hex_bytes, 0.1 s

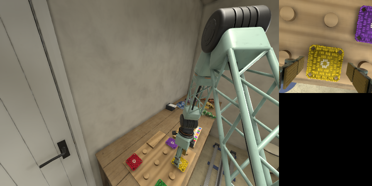R 311 707 494, 1 100 1, 71 -1 70, 112. Base. Camera 775, 0 34 94, 100 0 0

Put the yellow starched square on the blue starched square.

8008008008008008005C8800800800
